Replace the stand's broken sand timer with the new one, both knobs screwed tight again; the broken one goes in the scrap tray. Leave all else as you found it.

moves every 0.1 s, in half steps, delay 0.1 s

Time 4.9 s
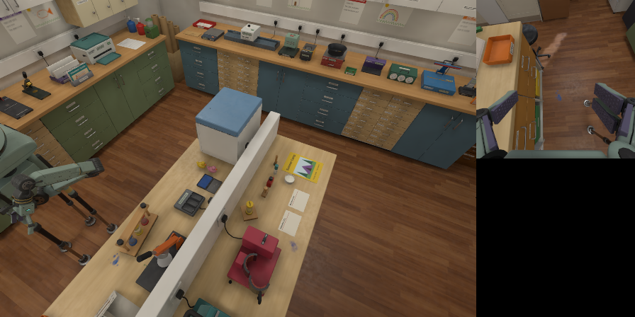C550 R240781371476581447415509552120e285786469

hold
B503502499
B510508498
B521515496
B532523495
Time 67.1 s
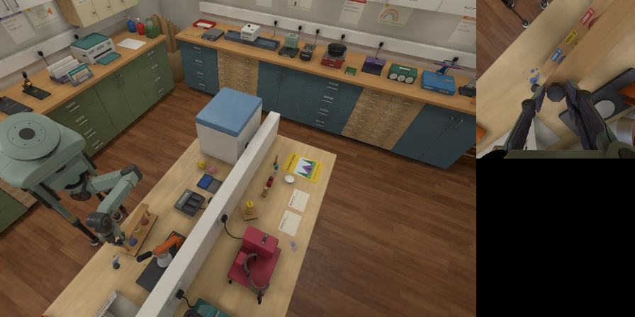C550 R349806364500600500592500539036e351776449

hold
hold
R500500500500500500492
R500500500500492500500
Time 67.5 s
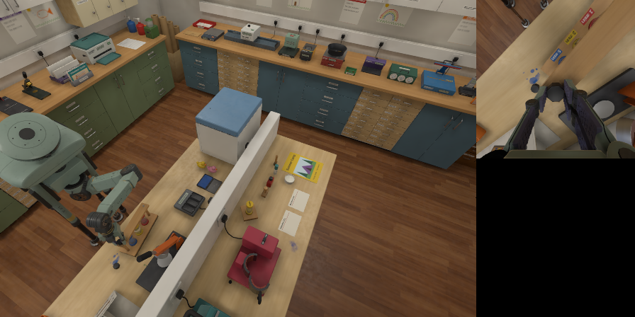C550 R349806364500600500592500539029e351776449

R498500499500456500500
R498500499500416500500
R498500499500398500500e481460512
R500500500500396500500
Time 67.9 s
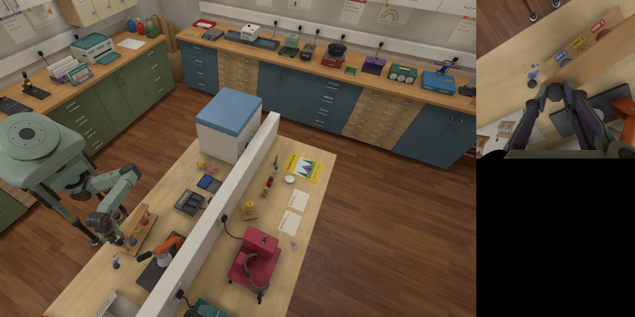C550 R349806364500600500576500565029e350773450

R500500500500392500500e485472507
R500500500500390500504e492486504
R500500500500392500500e498496499
R500500500500392500500e498496499
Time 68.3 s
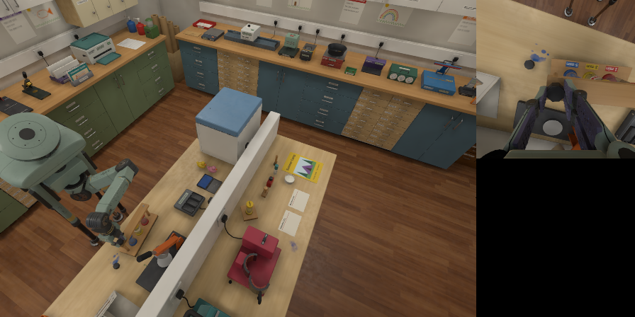C550 R349806364500600500509500600029e347767452

R500500500500392500500e503506499
R500500500500394500500e500498500
R500500500500394500500e502502501
R500500500500394500500e500500500
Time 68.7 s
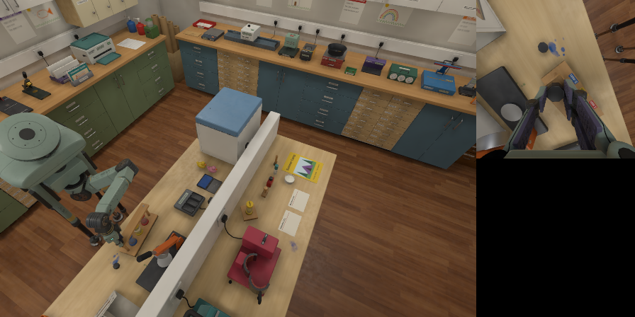C550 R349806364500600500436500577029e347767452

R500500500500392500500e503506499
R499500502500390500500e497498501
R499500502500394500500e499500502
R499500502500392500500e497494503
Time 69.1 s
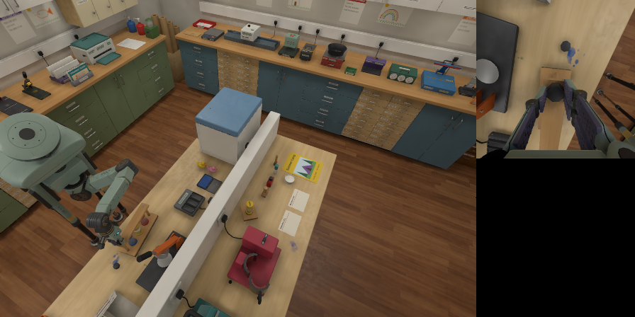C550 R349806364500600500400500510029e347767451

R499500502500392500500e499498502
R497500501500390500500e503504499
R497500501500392500500e502502501
R497498501500392500500e500500500
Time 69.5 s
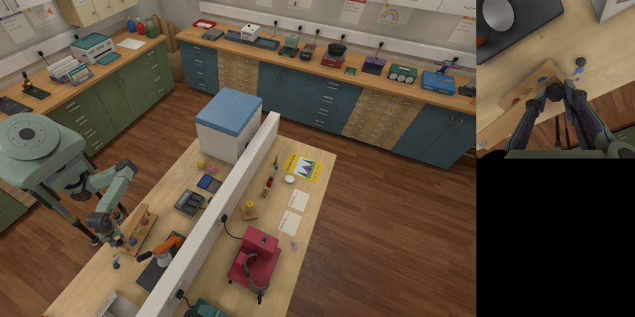C550 R349806364500600500423500436029e347767452

R497498501500394500500e497496501
R497498501500394500500e503506499
R497498501500390500500e497496501
R498498499500392500500e500500500
